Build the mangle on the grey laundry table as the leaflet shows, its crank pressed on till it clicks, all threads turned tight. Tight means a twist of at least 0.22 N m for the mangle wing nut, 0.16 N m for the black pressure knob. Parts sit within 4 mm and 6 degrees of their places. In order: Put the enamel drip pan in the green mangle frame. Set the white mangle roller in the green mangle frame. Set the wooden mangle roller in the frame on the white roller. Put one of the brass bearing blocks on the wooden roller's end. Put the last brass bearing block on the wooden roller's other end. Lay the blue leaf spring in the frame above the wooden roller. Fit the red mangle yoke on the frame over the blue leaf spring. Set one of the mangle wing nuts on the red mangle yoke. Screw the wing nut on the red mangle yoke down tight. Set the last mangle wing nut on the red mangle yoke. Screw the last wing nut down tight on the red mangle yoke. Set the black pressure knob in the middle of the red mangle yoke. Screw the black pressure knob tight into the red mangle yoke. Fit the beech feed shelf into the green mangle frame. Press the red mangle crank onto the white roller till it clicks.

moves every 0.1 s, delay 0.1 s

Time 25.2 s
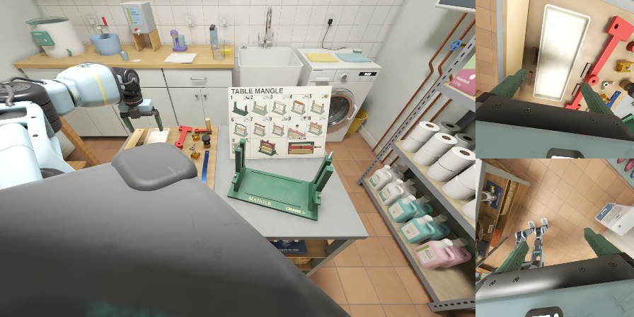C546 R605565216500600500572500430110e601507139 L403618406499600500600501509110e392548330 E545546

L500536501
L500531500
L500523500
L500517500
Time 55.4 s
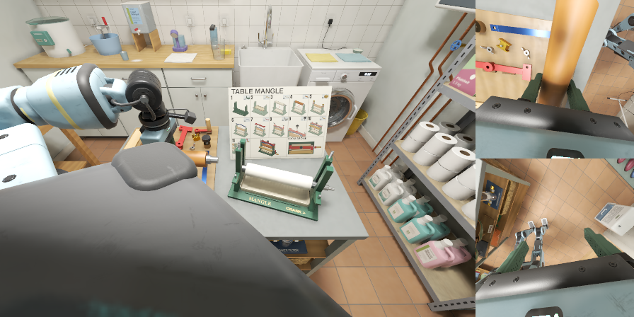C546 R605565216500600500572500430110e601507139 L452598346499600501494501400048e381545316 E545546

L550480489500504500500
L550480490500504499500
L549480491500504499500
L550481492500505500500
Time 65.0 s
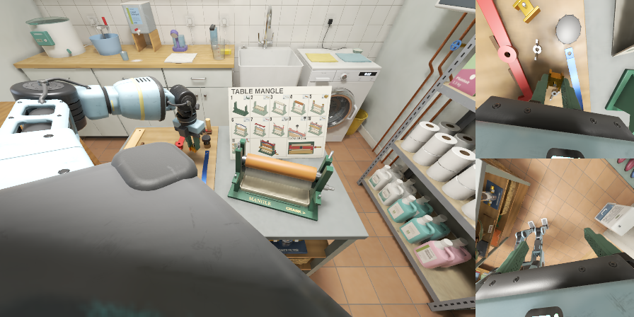C546 R605565216500600500572500430110e601507139 L455622390500600501590500457027e401549337 E545546

L529460487500499500500
L536466484499498500500e515496511
L541470482499498500500e519494513
L543472482500498500500
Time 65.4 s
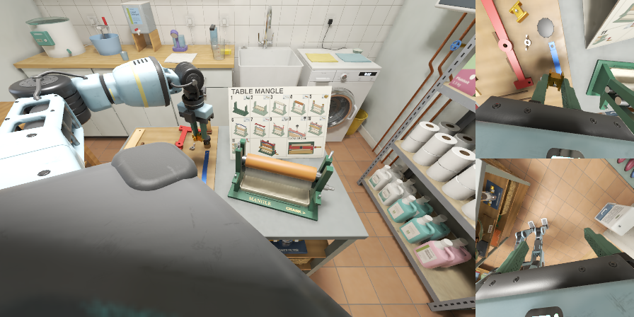C546 R605565216500600500572500430110e601507139 L467605384500600501591500459027e404547339 E545546

L542474482
L543473481500499500500
L543475481499498500500
L544476481
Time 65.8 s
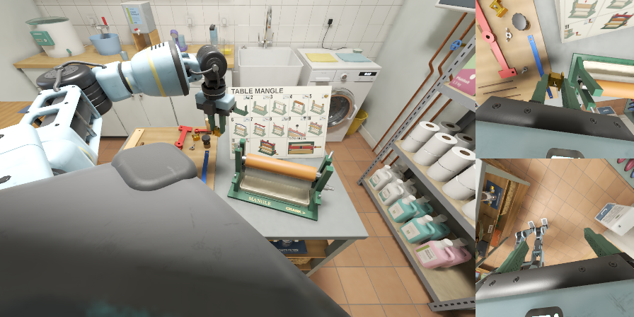C546 R605565216500600500572500430110e601507139 L485593376500600501592501461027e415545346 E545546

L544478481500498500500
L545480480500498500500
L545483480500498500500e541491509
L547486479e541488506
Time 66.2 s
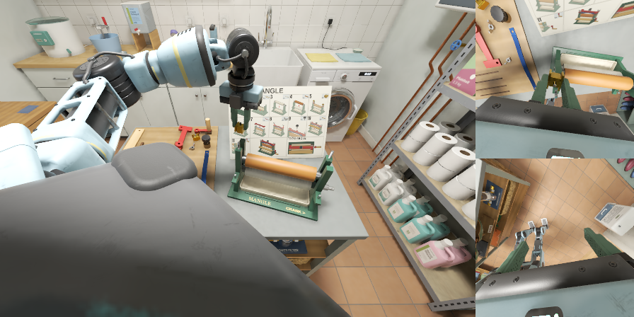C546 R605565216500600500572500430110e601507139 L505583368500600500593501464027e431542351 E545546

L547488479500498500500e544491504
L548491479e545494502
L548495479500498500500e546495499
L549495478500498499500
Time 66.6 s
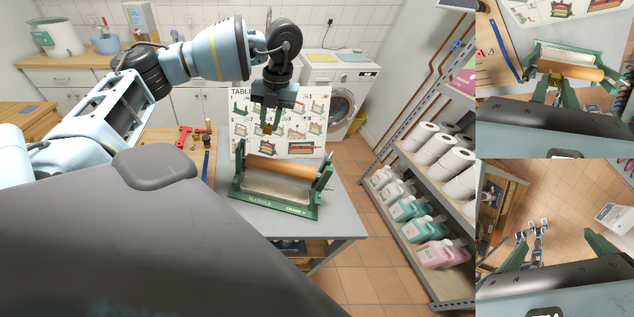C546 R605565216500600500572500430110e601507139 L526578359499600500594501466027e450539354 E545546

L548497478500498499500
L548501478500498500500
L548500479500498500500
L546500480500498500500
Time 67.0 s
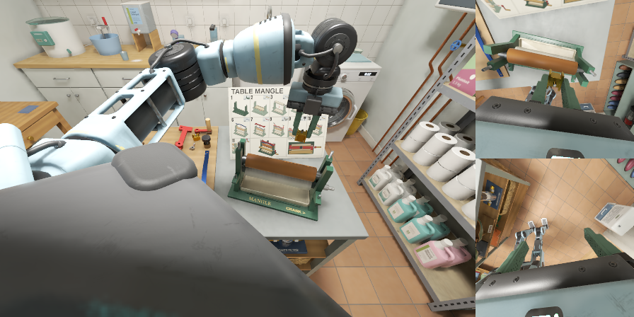C546 R605565216500600500572500430110e601507139 L547577350499600500595501469027e472537351 E545546

L541504482
L533509485500499499500
L520517491500499499500
L508523497
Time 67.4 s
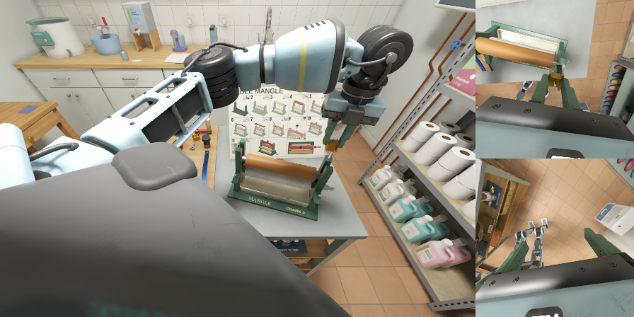C546 R605565216500600500572500430110e601507139 L565579342499600500596501471027e489537344 E545546

L502522500
L500516500
hold
L500502499
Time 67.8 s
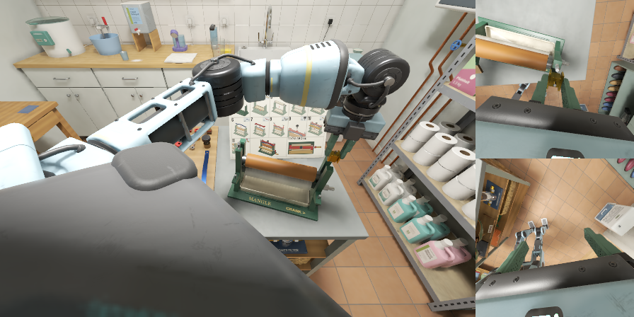C546 R605565216500600500572500430110e601507139 L567588341500600500596500472027e491541344 E545546

hold
hold
L499503500501500500500
L499506500501500499500
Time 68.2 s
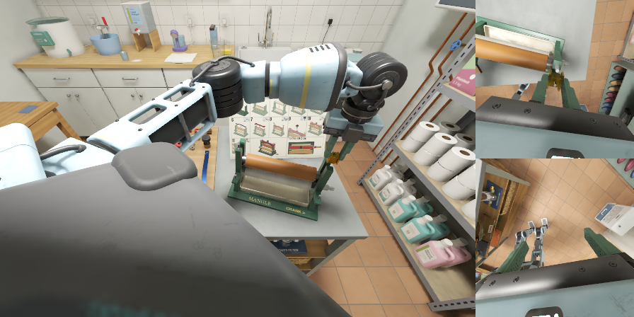C546 R605565216500600500572500430110e601507139 L567588341500600500596500472027e491542344 E545546

L500508501
L500509501
L500513500
L500517500
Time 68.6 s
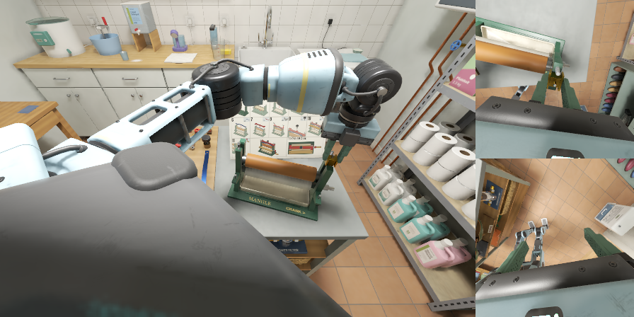C546 R605565216500600500572500430110e601507139 L567592341501600501596500472027e490544344 E545546

L500520500
L500520500
L500517500
L500511500
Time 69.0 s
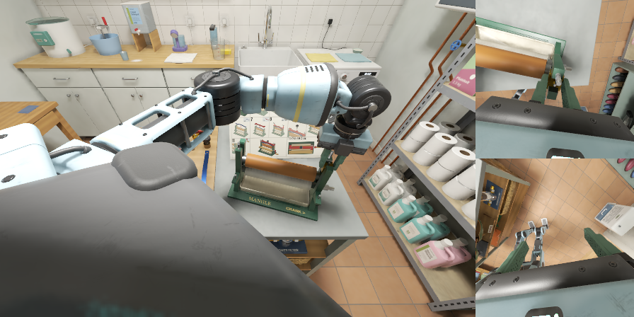C546 R605565216500600500572500430110e601507139 L567600341501600501596500472027e490548344 E545546

L500505500
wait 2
L500500500500500500511
L501498500
L501489500
